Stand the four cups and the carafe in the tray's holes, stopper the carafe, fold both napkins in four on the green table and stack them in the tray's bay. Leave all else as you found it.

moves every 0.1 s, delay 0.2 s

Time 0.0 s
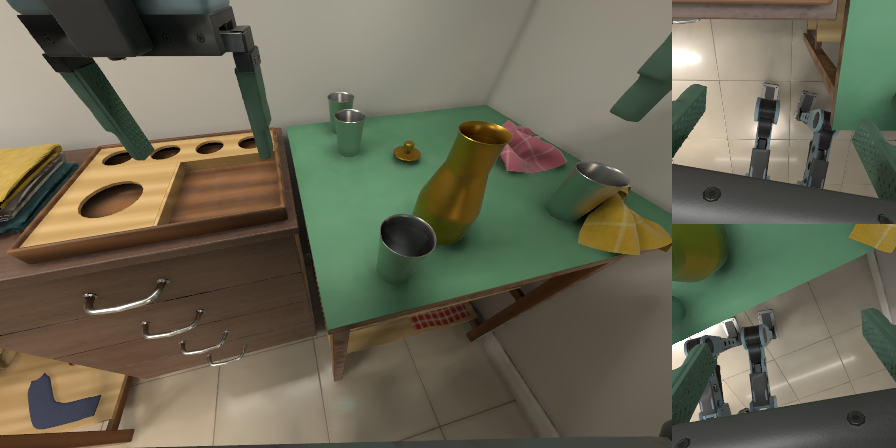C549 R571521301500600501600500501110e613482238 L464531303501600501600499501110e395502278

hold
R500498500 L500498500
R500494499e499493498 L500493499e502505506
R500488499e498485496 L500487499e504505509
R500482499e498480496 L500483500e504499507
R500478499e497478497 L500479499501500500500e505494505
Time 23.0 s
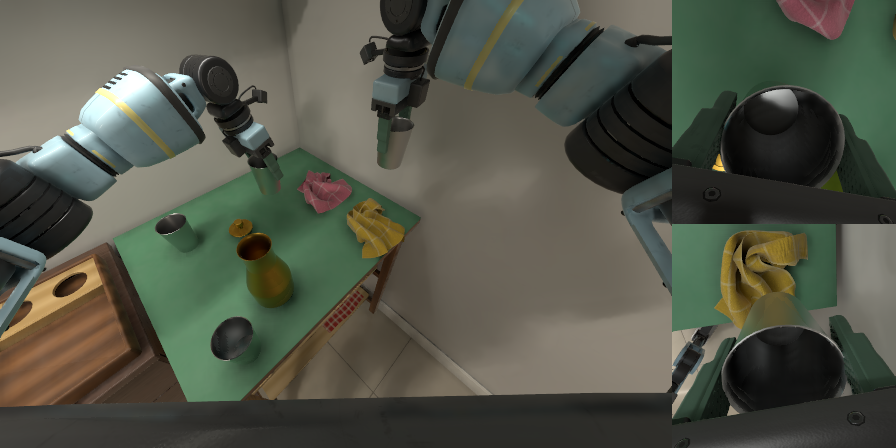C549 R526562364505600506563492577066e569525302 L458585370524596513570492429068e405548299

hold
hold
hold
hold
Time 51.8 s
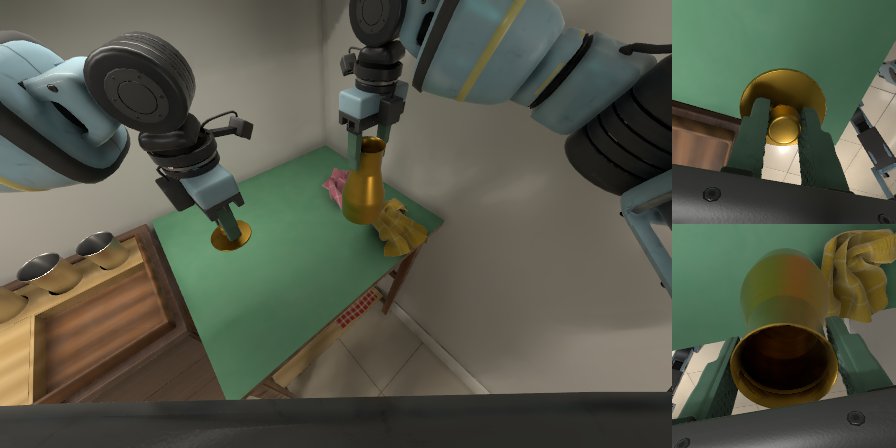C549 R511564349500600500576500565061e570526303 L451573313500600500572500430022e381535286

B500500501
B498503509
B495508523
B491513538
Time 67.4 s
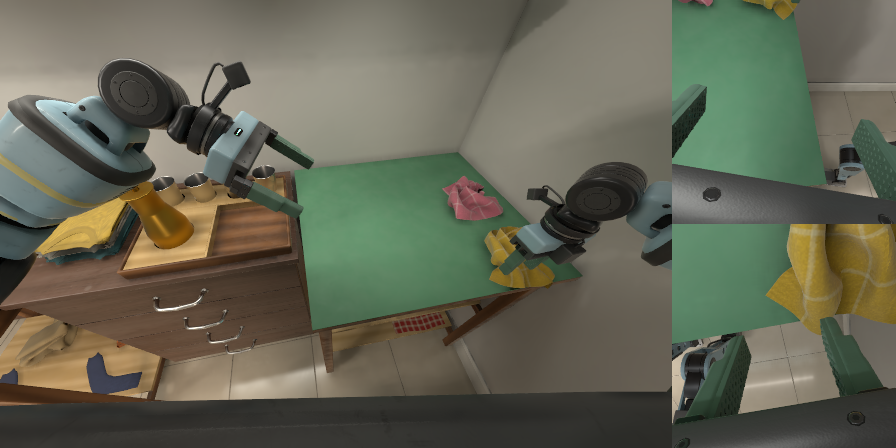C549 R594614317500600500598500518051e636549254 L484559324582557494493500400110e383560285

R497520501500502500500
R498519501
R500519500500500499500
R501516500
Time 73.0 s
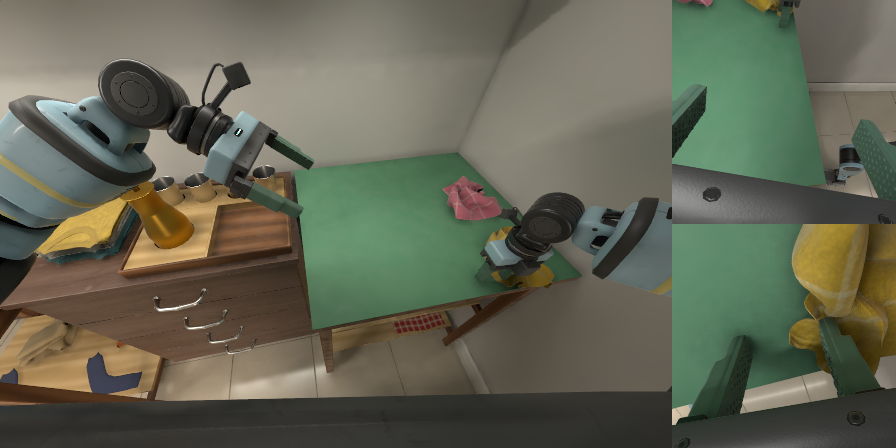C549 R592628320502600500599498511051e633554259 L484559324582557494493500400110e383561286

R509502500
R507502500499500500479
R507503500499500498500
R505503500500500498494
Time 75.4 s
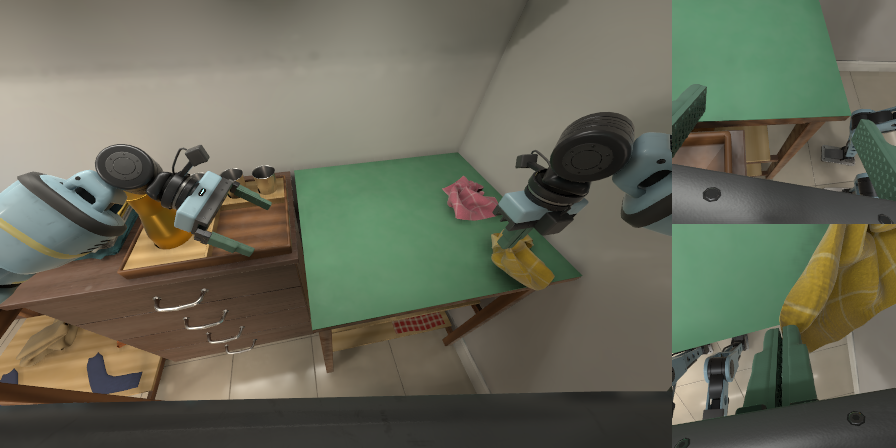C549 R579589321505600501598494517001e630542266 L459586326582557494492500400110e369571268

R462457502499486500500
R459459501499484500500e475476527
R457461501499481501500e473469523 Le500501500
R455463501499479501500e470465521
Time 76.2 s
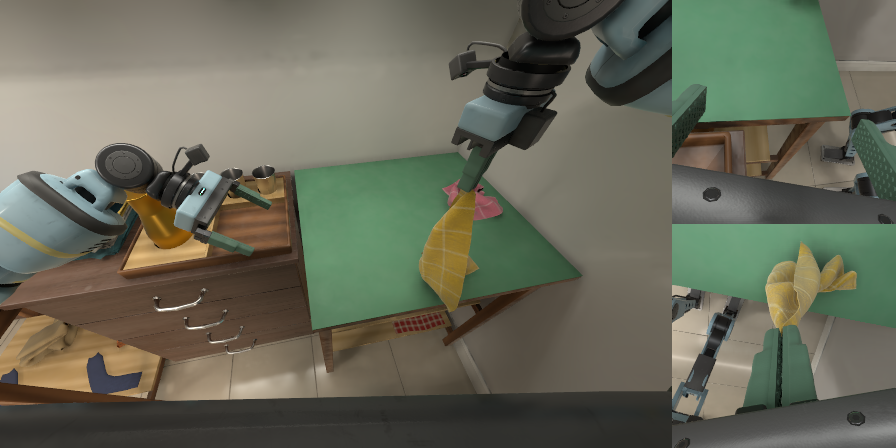C549 R542553322503600501575497566001e606518286 L459586326582557494492500400110e370571268

R452468501499474501500e457473511
R455471501499475501500e459482510
R459475501500477501500e461488509
R463478501500480501500e463490507
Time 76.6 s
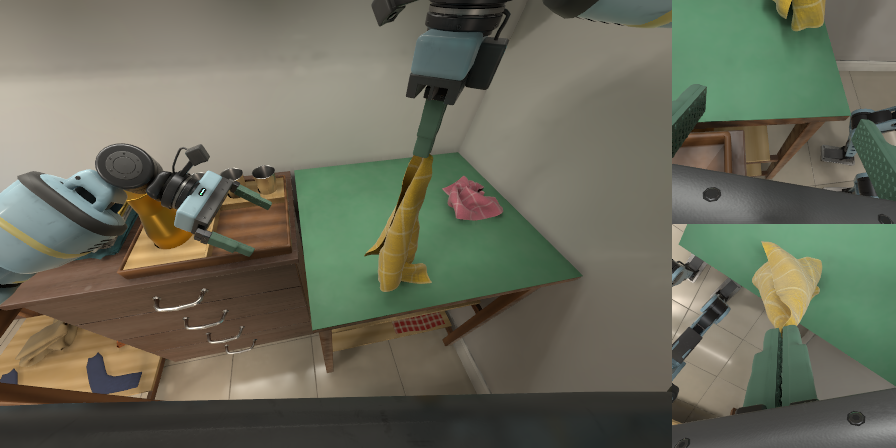C549 R521540322502600500543499590001e587507291 L459586326582557494492500400110e370571268

R469480501500483501500e468489503
R474483501500486501500e474485497
R480488500500489501500e479486496
R485490500500491501500
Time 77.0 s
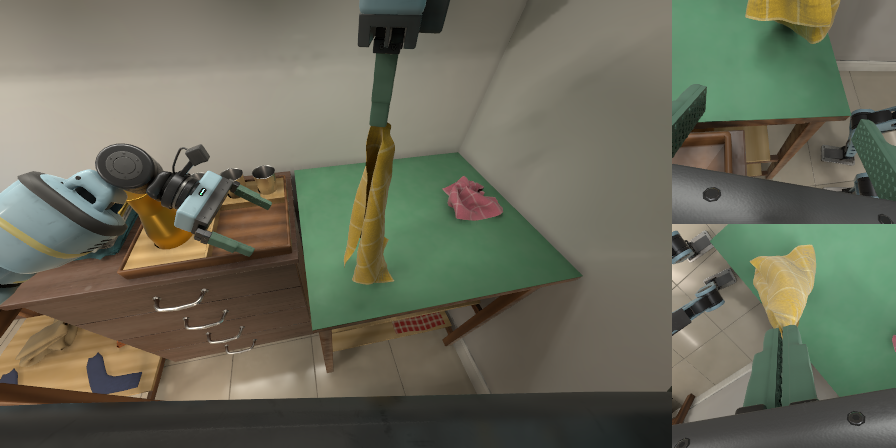C549 R506531323501600500518500598001e572501293 L459586326582557494492500400110e370571268

R490494501500494500500
R494496501500497500500 L500500500
R497498500
hold
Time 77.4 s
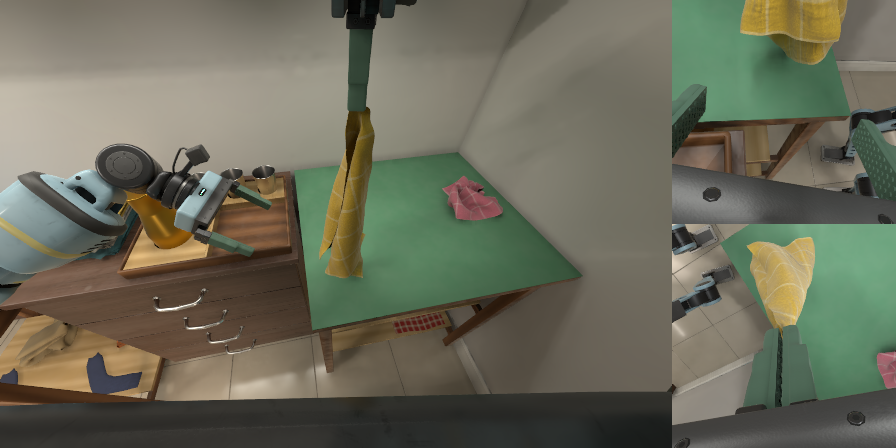C549 R501528323500600500508500600001e567499292 L459586326582557494492500400110e370571268

hold
hold
hold
hold
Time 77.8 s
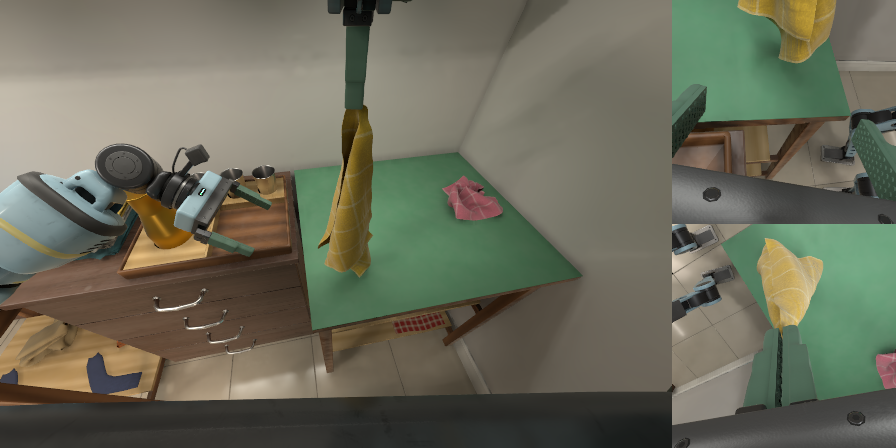C549 R501527323500600500508500600001e566499292 L459586326582557494492500400110e369571268

hold
hold
hold
hold
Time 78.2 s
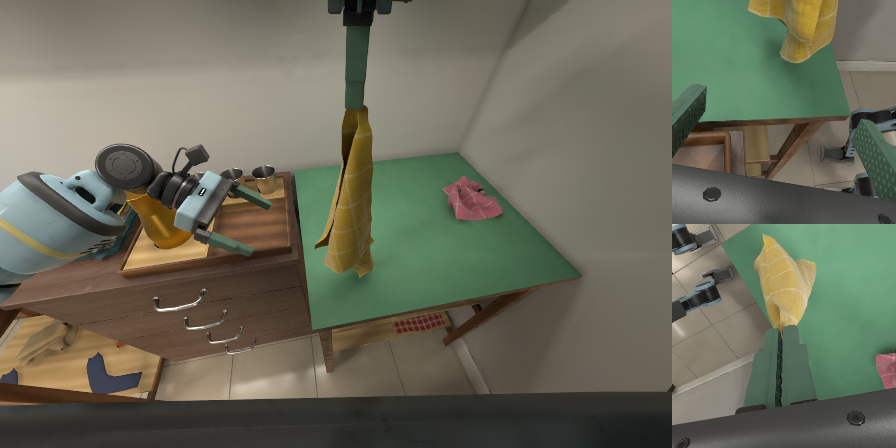C549 R501527323500600500508500600001e566499292 L459586326582557494492500400110e369571268

hold
hold
hold
hold
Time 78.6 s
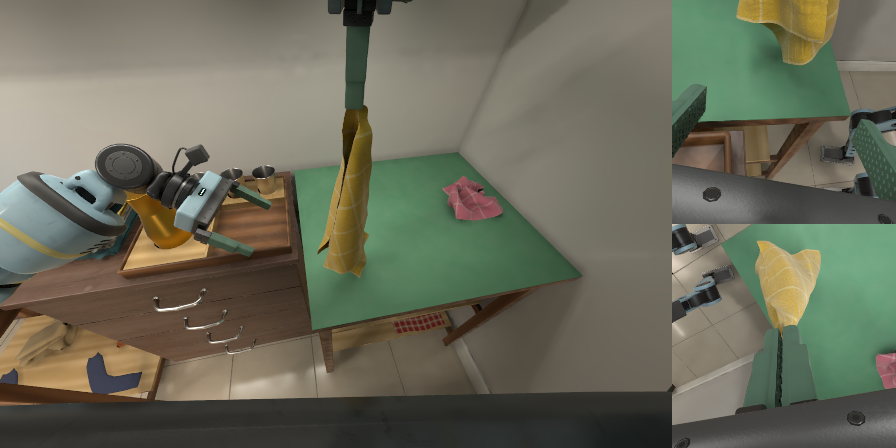C549 R501527323500600500508500600001e566499292 L459586326582557494492500400110e369571268

hold
hold
hold
hold
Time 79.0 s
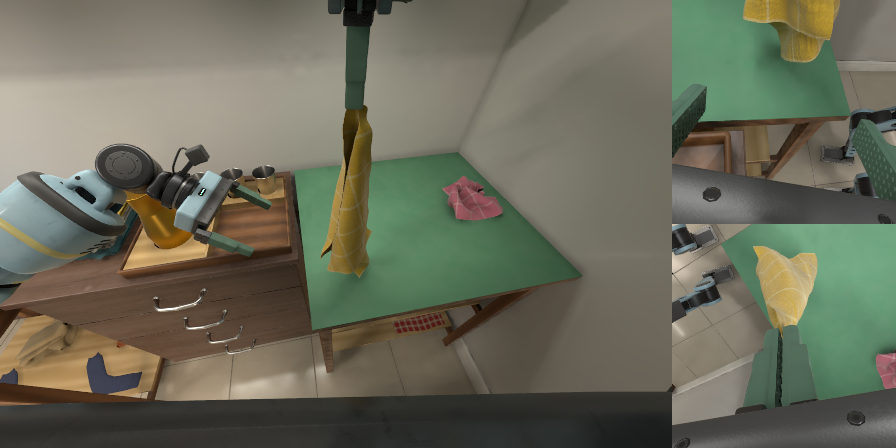C549 R501527323500600500508500600001e566499292 L459586326582557494492500400110e369571268

hold
hold
hold
hold
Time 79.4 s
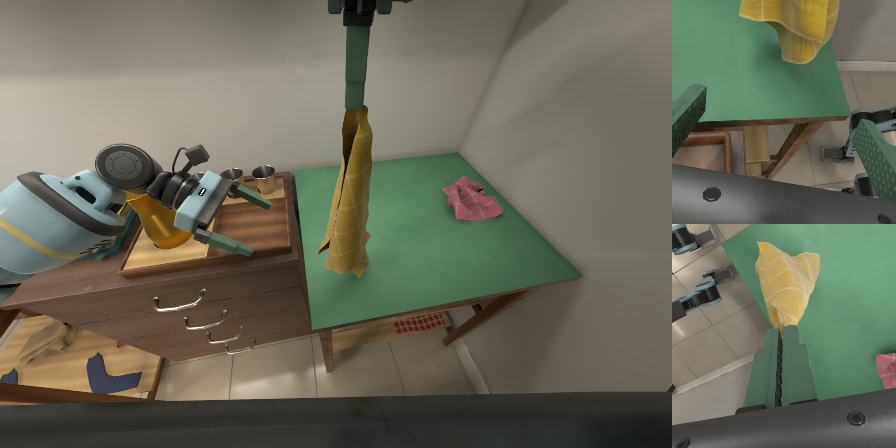C549 R501527323500600500508500600001e566499292 L459586326582557494492500400110e369571268

hold
hold
hold
hold
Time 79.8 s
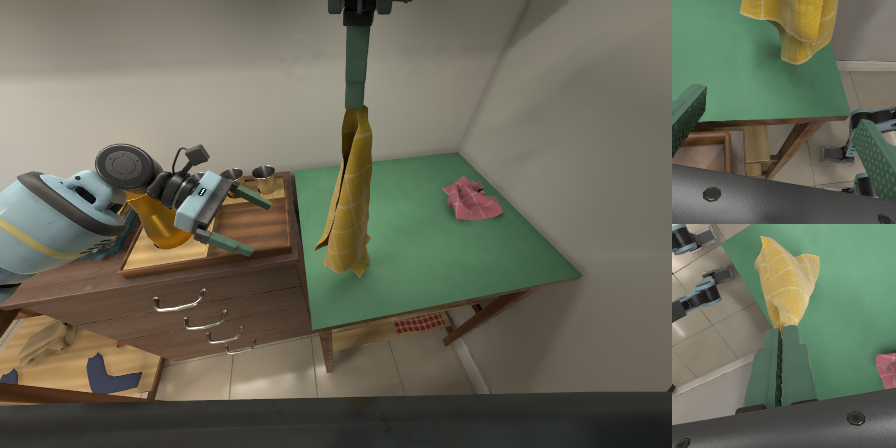C549 R501527323500600500508500600001e566499292 L459586326582557494492500400110e369571268

hold
hold
hold
hold
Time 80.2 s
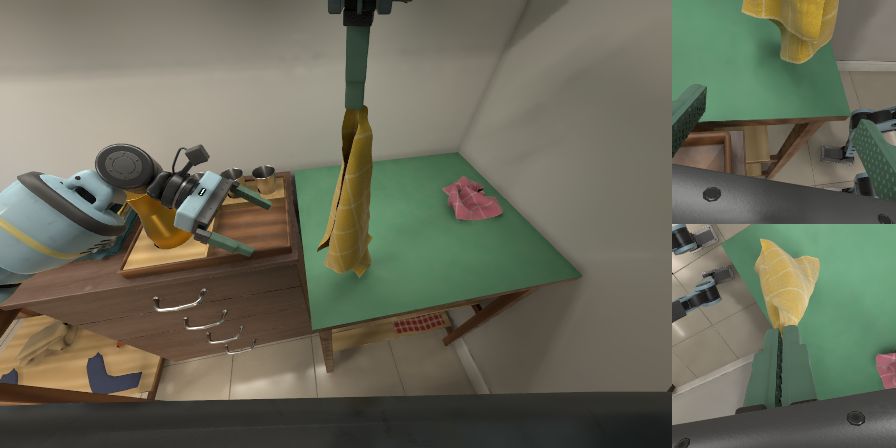C549 R501527323500600500508500600001e566499292 L459586326582557494492500400110e369571268

hold
hold
hold
hold
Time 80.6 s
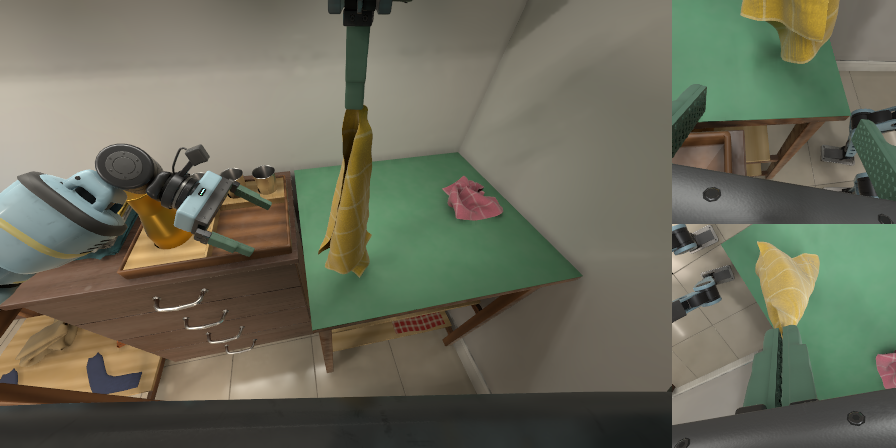C549 R501527323500600500508500600001e566499292 L459586326582557494492500400110e369571268

hold
hold
R500500500500501500500
R500500500500503500500
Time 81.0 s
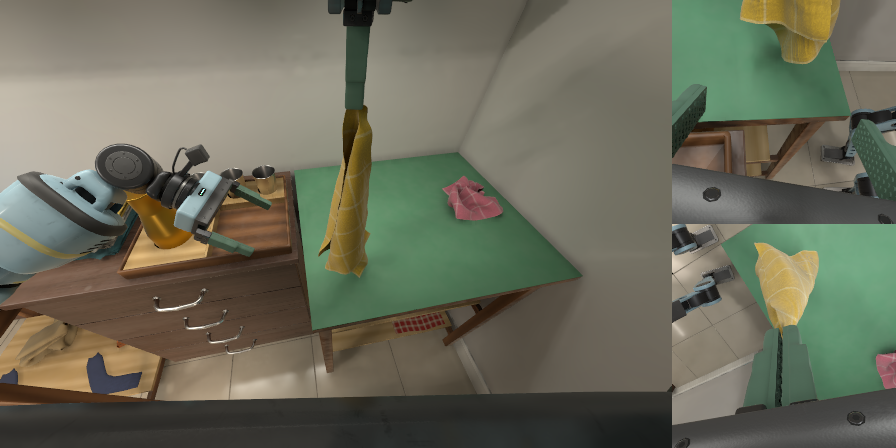C549 R501527323500600500508500600001e566499292 L459586326582557494492500400110e369571268

R500500500500507500500
R500500500500512500500
R500500500500516500500
R500500500500519500500
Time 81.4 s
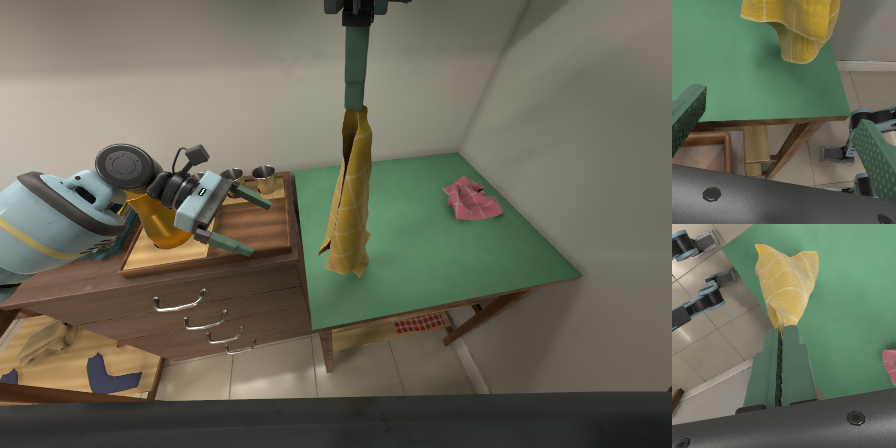C549 R501527323500600500519500598001e567499292 L459586326582557494492500400110e369571268

R500500500500524500500e500494496
R500500500500527500500
R500499500500530500500
R500499500500531500500
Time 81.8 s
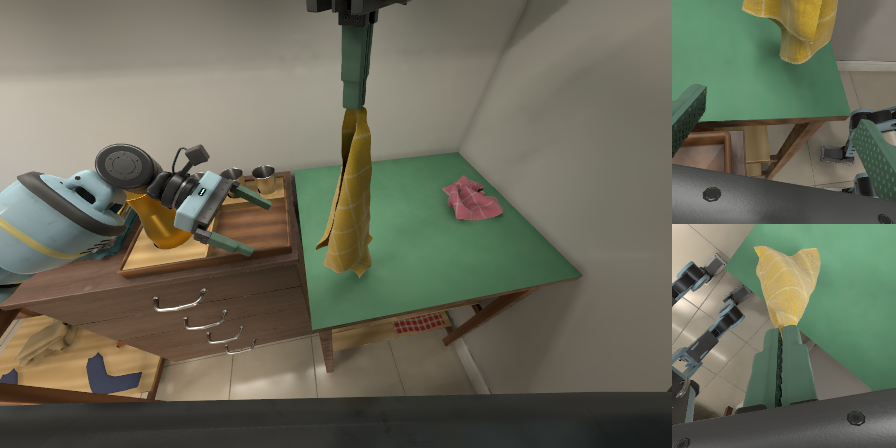C549 R501527323500600500551500586001e567497290 L459586326582557494492500400110e370571268

R500500500500529500500e500492495
R500500500500527500500
R500500500500524500500
R500501501500520500500
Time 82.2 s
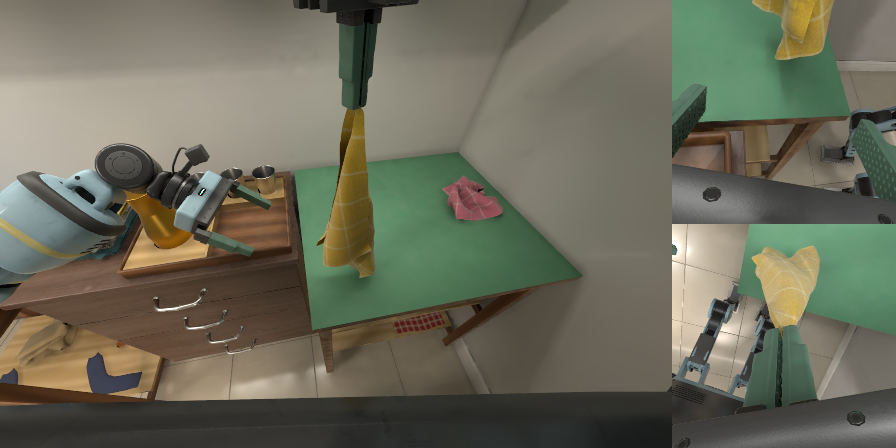C549 R501527323500600500583500555001e567494289 L459586326582557494492500400110e369571268

R500500500500515500500
R500500500500510500500
R500500500500507500500
R500500500500504500500
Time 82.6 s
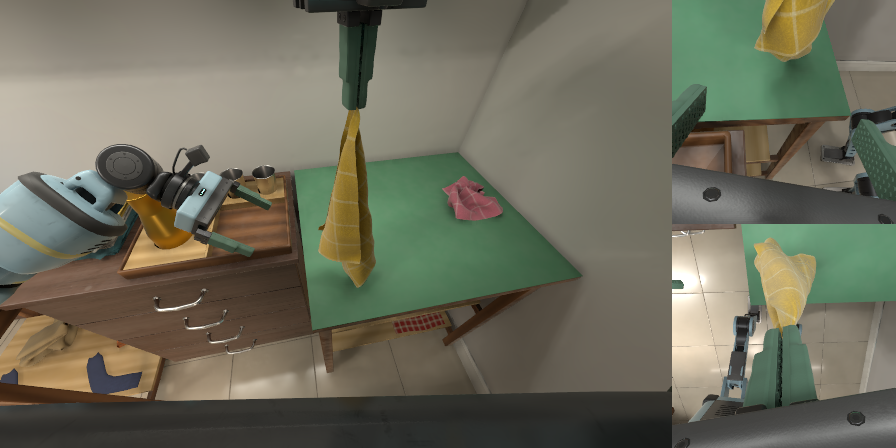C549 R501528323500600500594500534001e567494288 L459586326582557494492500400110e370571268

hold
hold
hold
hold
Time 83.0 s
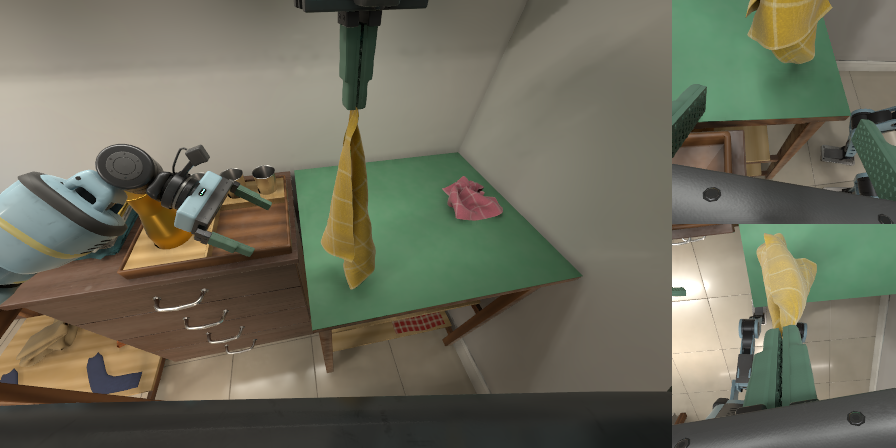C549 R501528323500600500595500531001e567493288 L459586326582557494492500400110e370571268

hold
hold
hold
hold
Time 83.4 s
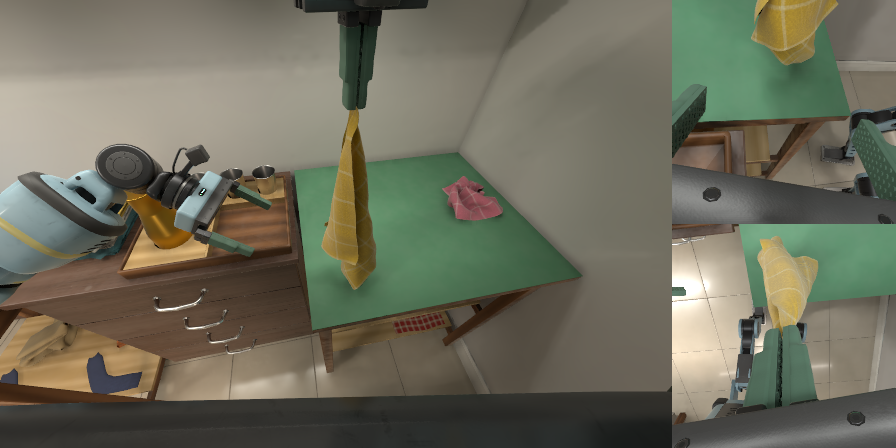C549 R501528323500600500595500531001e567493288 L459586326582557494492500400110e370571268

hold
hold
hold
hold
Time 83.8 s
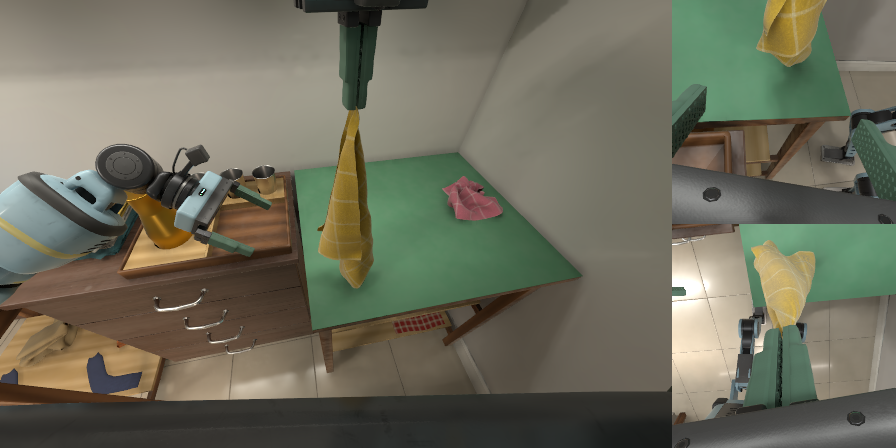C549 R501528323500600500595500531001e567493288 L459586326582557494492500400110e370571268

hold
hold
hold
hold
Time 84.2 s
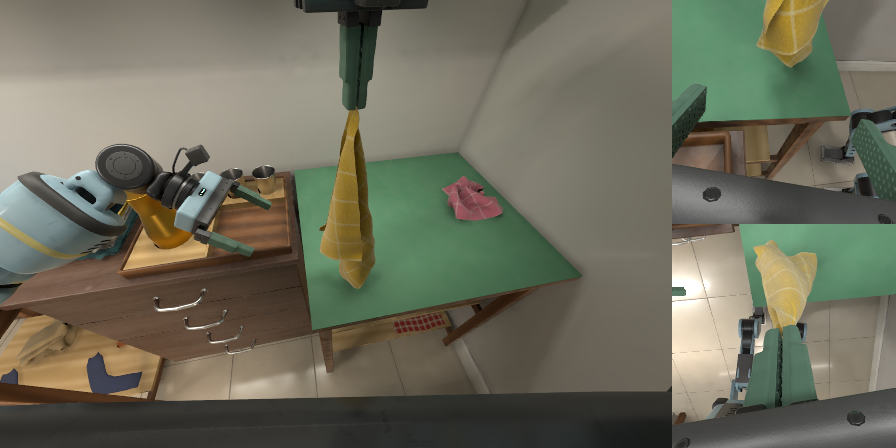C549 R501528323500600500595500531001e567493288 L459586326582557494492500400110e370571268

hold
hold
hold
hold
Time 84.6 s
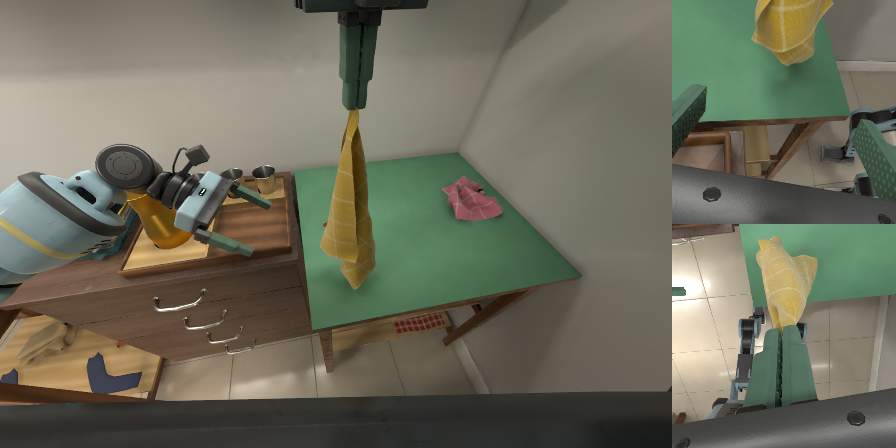C549 R501528323500600500595500531001e567493288 L459586326582557494492500400110e370571268

hold
R500500500500501500500 L500500500500500500497
R500500500500502500500 L500500499500499500500
R500500500500504500500e498496497 L500500499500498500493
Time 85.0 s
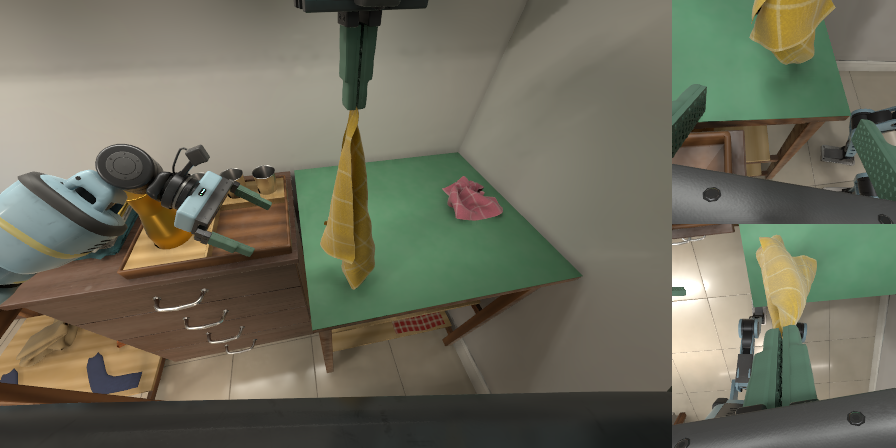C549 R501528323500600500595500530001e567493288 L459586326582557494492500400107e370571268

R500499500500507500500 L500500498500497500500
R499499500500510500500 L500500497500497500493
R499500500500515500500 L501500495500495500500
R500501500500519499500 L501501494500493500495
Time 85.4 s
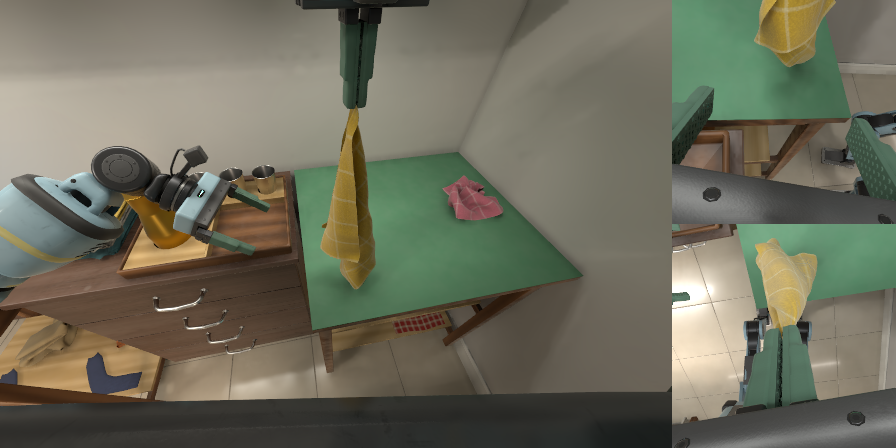C549 R501527323500600500598500521001e566492287 L459586325582557497496500400093e368571266

R501500499500523499500 L502500492500492500500
R500499500500527500500e499492494 L502500491500491500496
R500500500500532500500 L503501490500489500500
R500500500500536500500e500498499 L504502489500488500497
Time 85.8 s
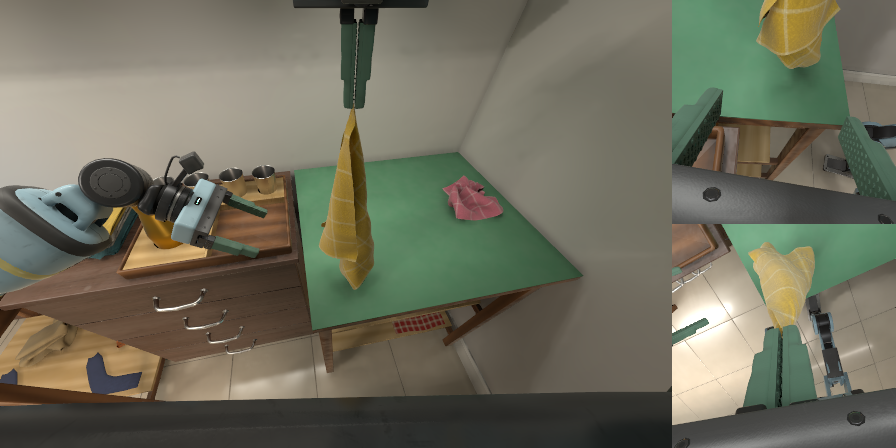C549 R501527323500600500599500486001e566490285 L459586322582557507508500400084e364570261

R500501500500538500500 L505502488500487500500
R500500500500539500500 L505500489500486500500
R500499500500537500500e500502501 L506500489500487500500
R500499500500535500500e501505504 L506501489500488500500
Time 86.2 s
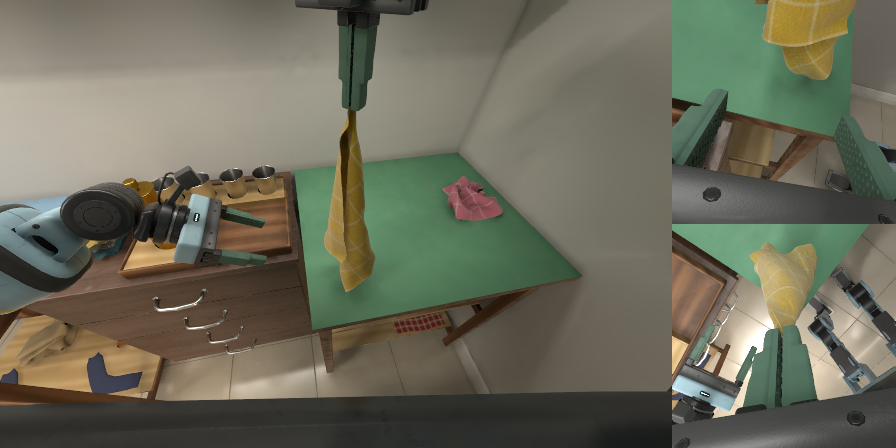C549 R501528323500600500576500435001e565489284 L461587317579557523528500404081e360567255

R500500501500531500500 L506501491499490500500
R500500500500527500500 L505500492499491500500
R500501499500522500500 L505501493500492500500
R500500500500518499500 L504500494500494500500e500499500
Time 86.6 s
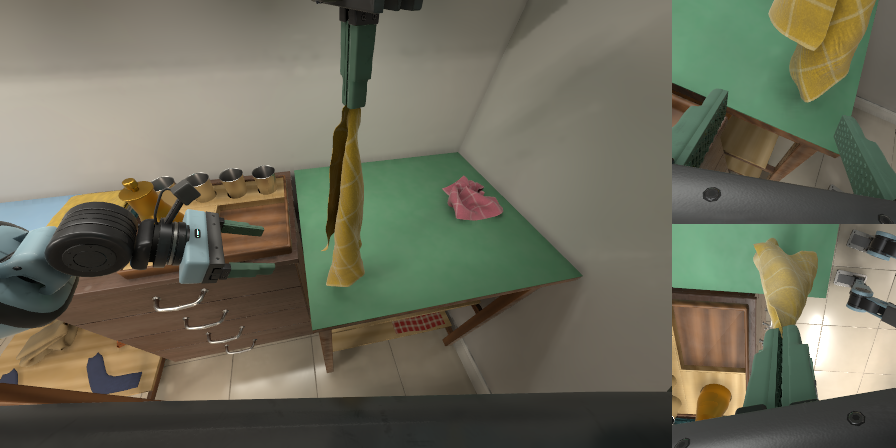C549 R501527323500600500538500407001e566489284 L464587313574558535543500410081e359566252

R500499501500514500500e500502502 L503500496500496500500e500499501
R500500500500510500500 L502500498500496500500e500500501
R501501500500506500500
R500499500500503500500 L501500499500499500500
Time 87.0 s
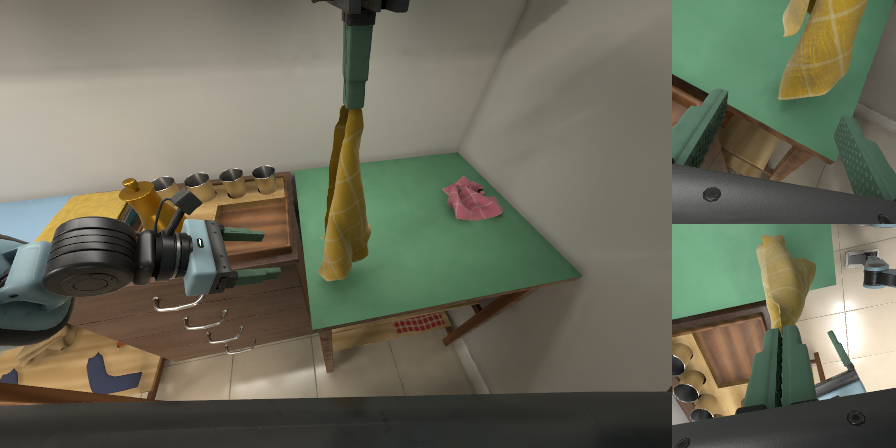C549 R501528323500600500516500401001e566489284 L465587311571557541550500413081e359566252

R500499500500502500500
hold
hold
hold
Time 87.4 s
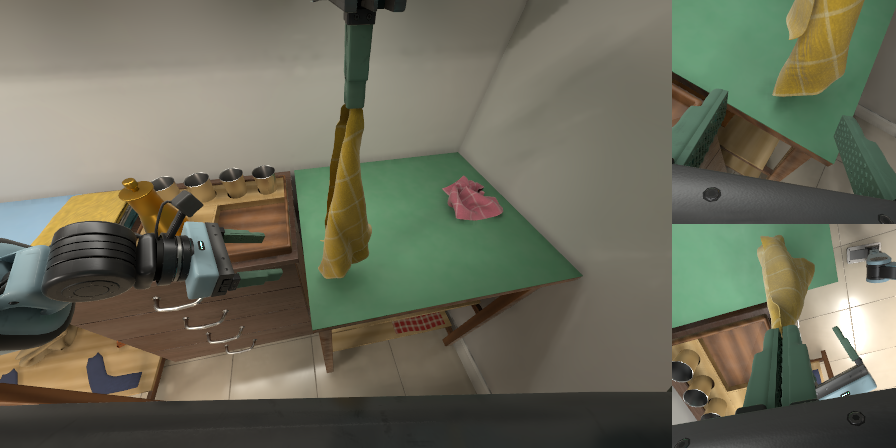C549 R501527323500600500513500401001e566489284 L466587311570557542551500414081e359566253

hold
hold
hold
hold
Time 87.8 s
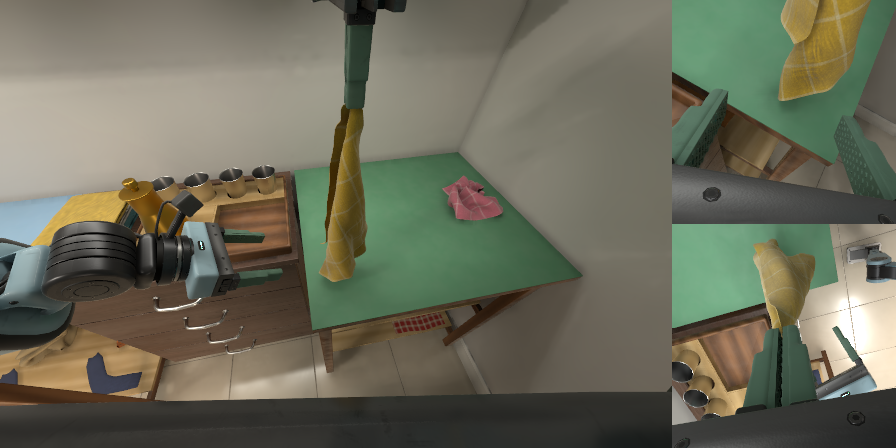C549 R501527323500600500513500401001e566489284 L466587311570557542551500414081e359566253

hold
hold
hold
hold
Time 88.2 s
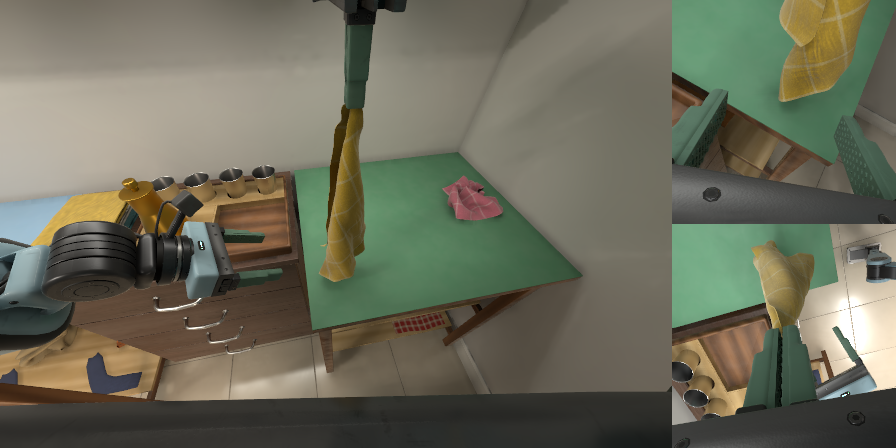C549 R501527323500600500513500401001e566489284 L466587311570557542551500414081e359566253

hold
hold
hold
hold
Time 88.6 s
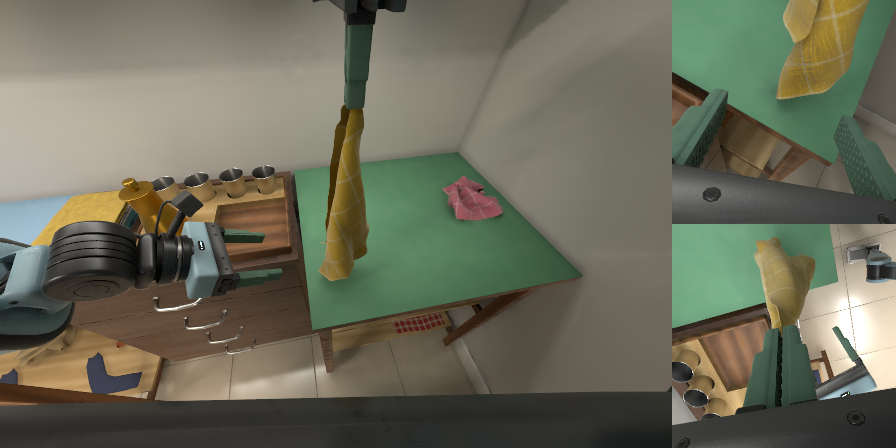C549 R501527323500600500513500401001e566489284 L466587311570557542551500414081e359566253

hold
hold
hold
L514507509500499499479
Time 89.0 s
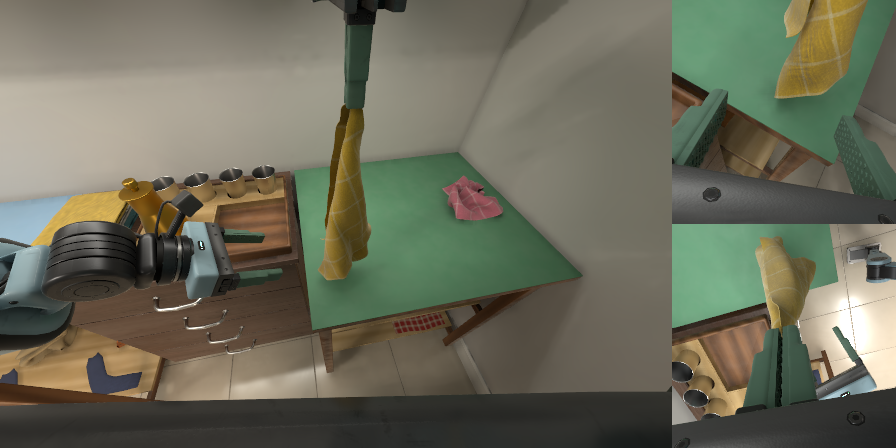C549 R501527323500600500513500401001e566489284 L466587311570557542551500414081e359566253

L527515518501499499460
R500501501 L535519524501498498461
L536518525501498498471
L530513520501499499500
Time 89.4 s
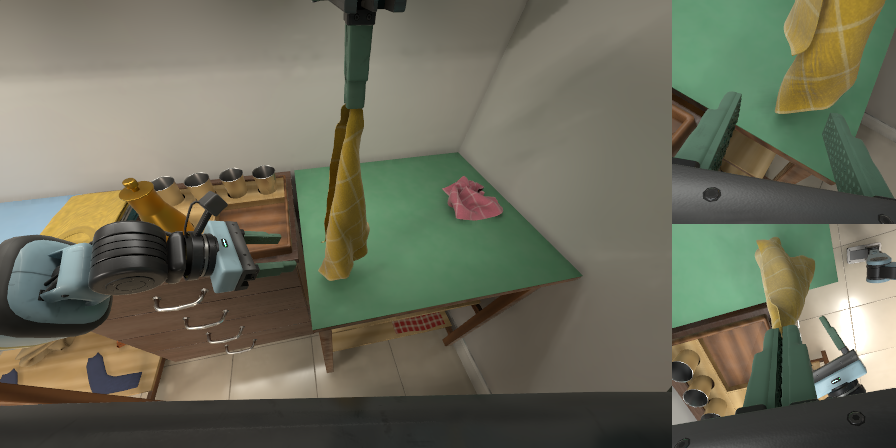C549 R501527323500600500513500401001e565489284 L475593317571556543552500415048e367576262

L522506514
L519502512
L518500512
L515496509
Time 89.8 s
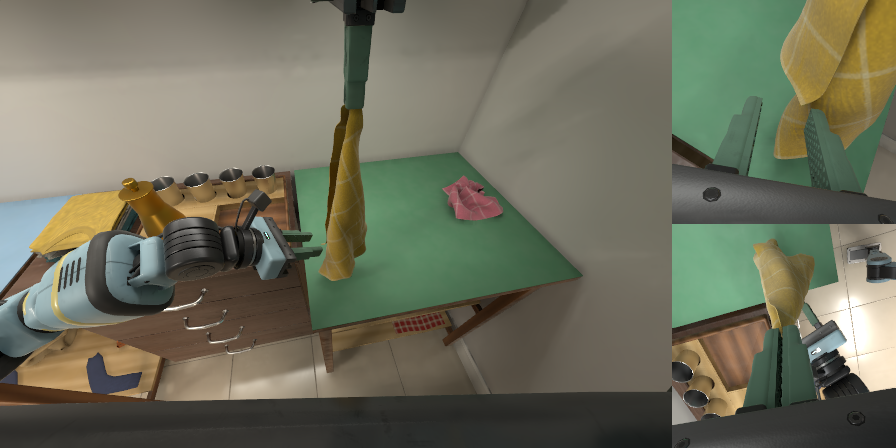C549 R501527323500600500513500401001e565489284 L487596325571555544553500415033e378583271

L512492506
L509489505
L507489503
L504492501
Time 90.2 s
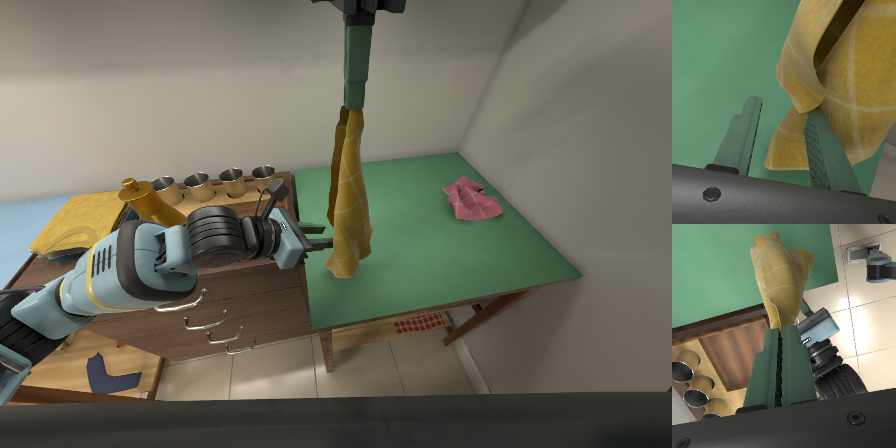C549 R501527323500600500513500401001e565489284 L492594328571555544553500415033e384583276

hold
hold
hold
hold
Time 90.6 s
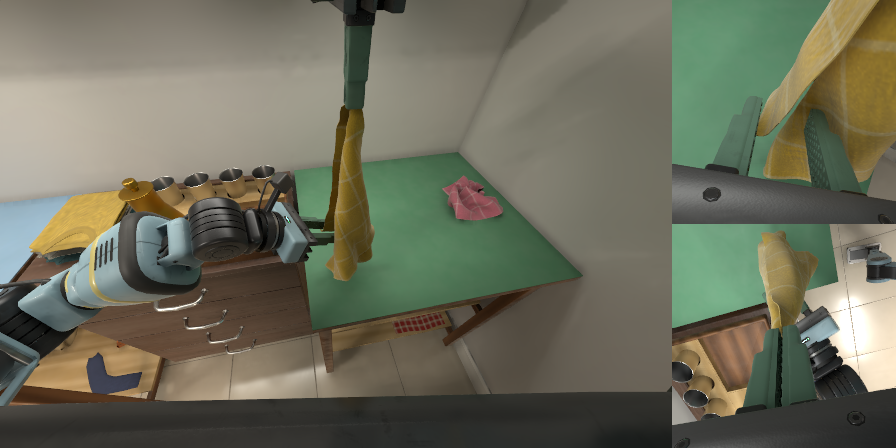C549 R501527323500600500513500401001e565489284 L493591328571555544553500415033e385583277

hold
hold
hold
hold
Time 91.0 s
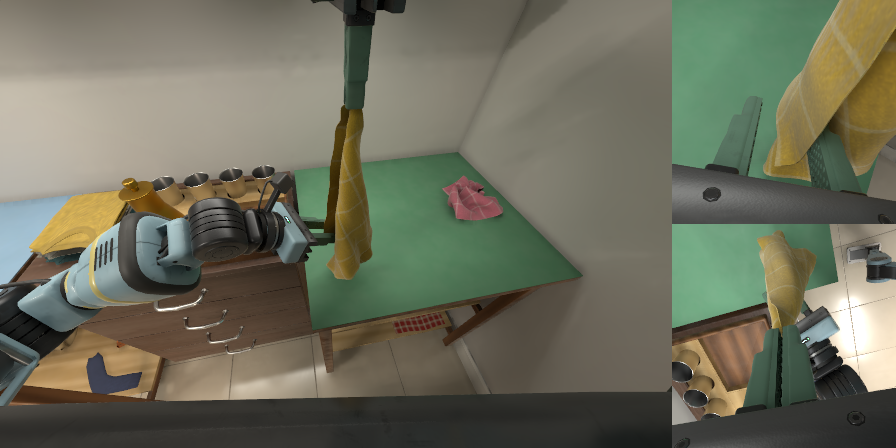C549 R501527323500600500513500401001e565489284 L493591328571555544553500415033e385583277

hold
hold
L500500500500500500466
hold
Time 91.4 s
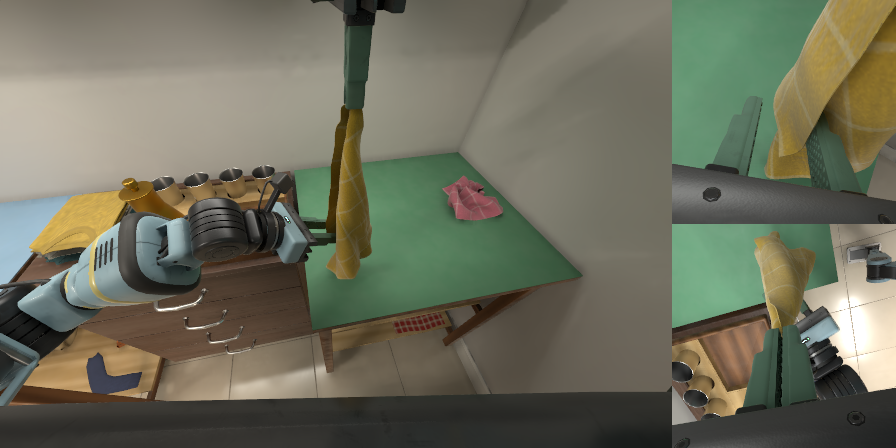C549 R501527323500600500513500401001e565489284 L493592328571555544553500415033e385583277

hold
hold
hold
hold
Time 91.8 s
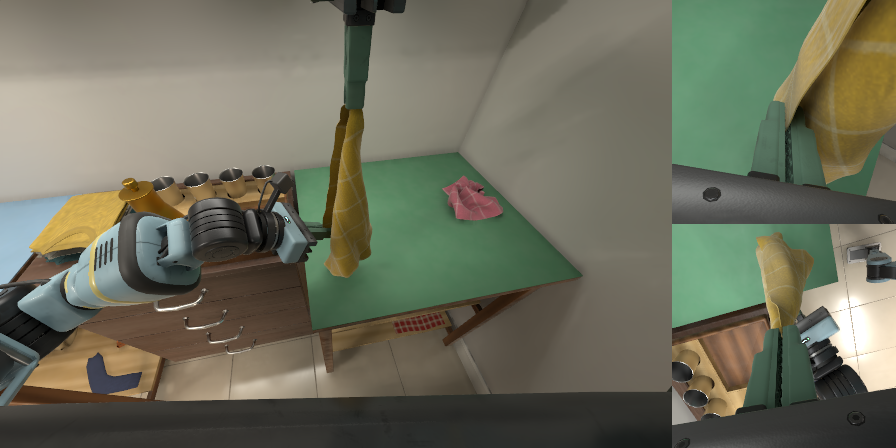C549 R501527323500600500513500401001e565489284 L493592328571555544553500415001e385583277

hold
hold
hold
hold
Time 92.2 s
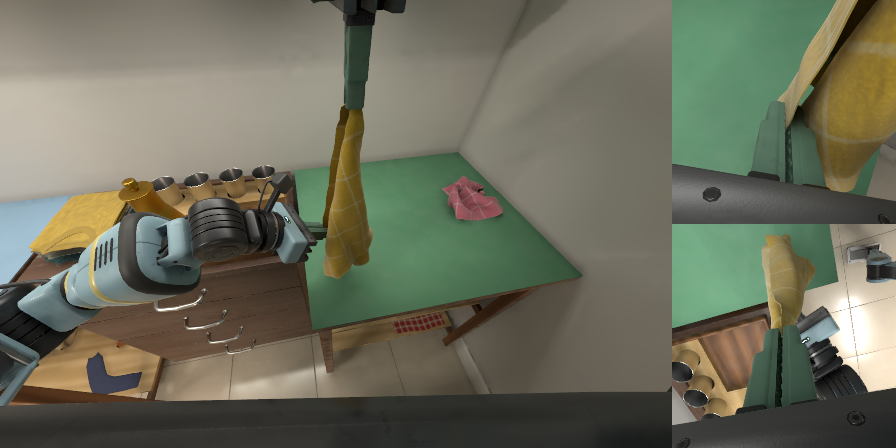C549 R501527323500600500513500401001e565489284 L493592328571555544553500415001e385583277

hold
hold
hold
hold
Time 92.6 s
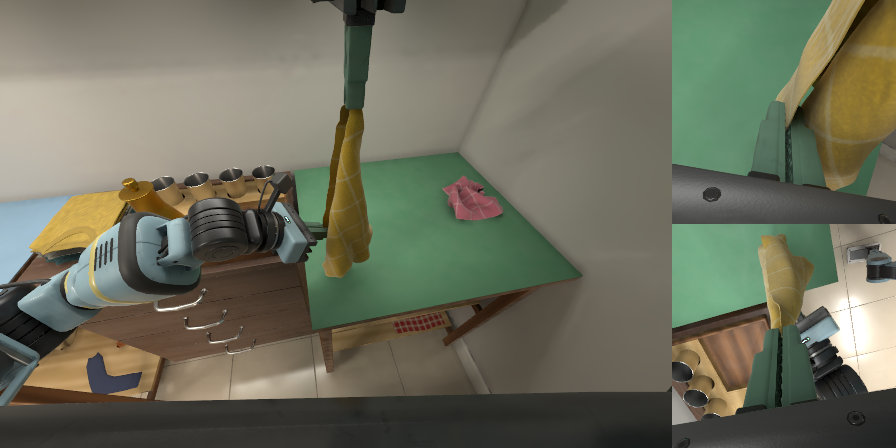C549 R501527323500600500513500401001e565489284 L493592328571555544553500415001e385583277

R511504497500500502500 L487496498497503507500
R522509493499499504500 L474491495494506515500
R533512490499499506500 L470483489493508520500
R540515488499499507500 L472478483491508522500
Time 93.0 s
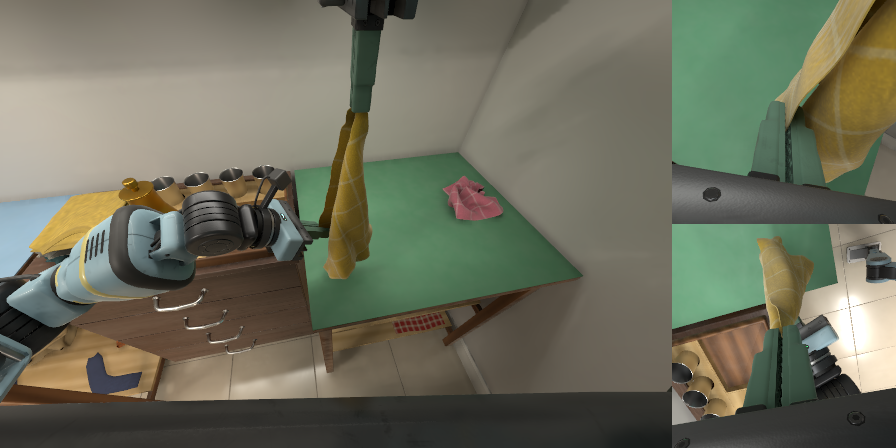C549 R506529321497600500514500401001e573490284 L488590327566564539549502413001e382576279

R545518486498499506500e558522493 L479471477491508521500
R548519485498499506500e558529492 L488467472492509520500
R549519486499499505500 L498465469492509520500
R548519486499499505500 L508464468492507519500
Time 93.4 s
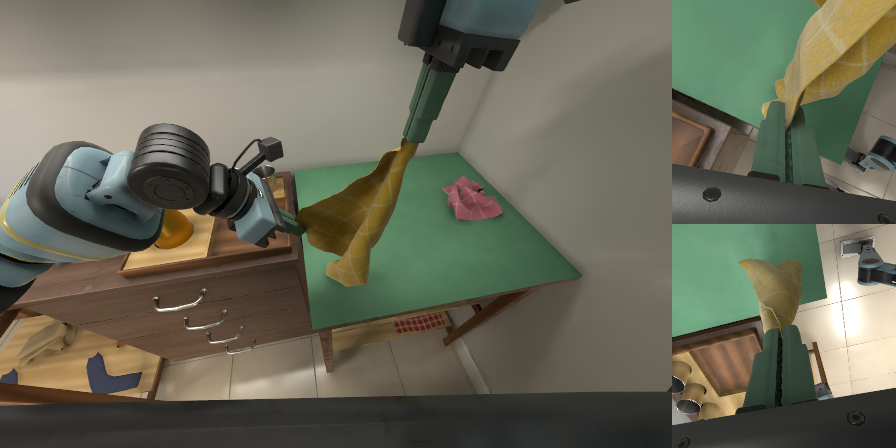C549 R524537316487599498516500401001e598499280 L479578318547585523538504407001e383560286

R546518485499499505500 L518465468493507518500e543457529
R545517486499499505500 L525466469494507517500e549452525
R544517487499499504500 L529467469494507516500e550444517
R541516488499499504500 L530469471494506515500e548439508
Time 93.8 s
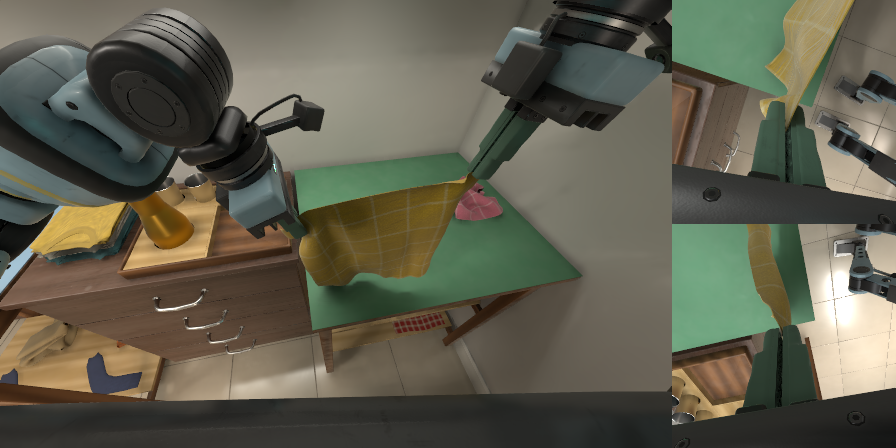C549 R545545309479598497517500401001e618511270 L485563304524597510526503404001e401540297

R533513490499499503500 L524476477495505512500e541452501
R523509493499500502500 L516482484496503508500e528469498
R511505497 L507491492e514485498
R504501499 L501497498499501501500e503495499
